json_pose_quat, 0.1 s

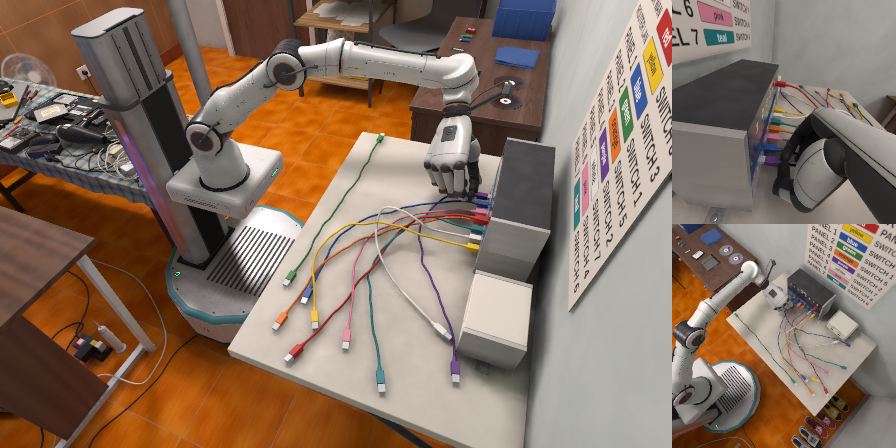R 846 -43 27, 44 -16 -89, -23 -97 6, 0, tips 24 53 154, 26 76 156, 9 61 102, -14 57 91, -30 56 82. Base. Camera 835 -800 698, -29 62 -73, 93 37 -5
{"arm": {"position": [0.846, -0.043, 0.027], "rotation": [0.057, 0.966, -0.103, 0.232], "gripper": 0.000, "thumb": [0.024, 0.053, 0.154], "index": [0.026, 0.076, 0.156], "middle": [0.009, 0.061, 0.102], "ring": [-0.014, 0.057, 0.091], "little": [-0.030, 0.056, 0.082]}, "base": [0.000, 0.000, 0.000]}

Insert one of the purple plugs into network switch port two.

{"arm": {"position": [0.847, -0.043, 0.028], "rotation": [0.057, 0.965, -0.103, 0.232], "thumb": [0.026, 0.067, 0.147], "index": [0.028, 0.064, 0.149], "middle": [0.009, 0.061, 0.097], "ring": [-0.014, 0.057, 0.087], "little": [-0.029, 0.057, 0.078]}}
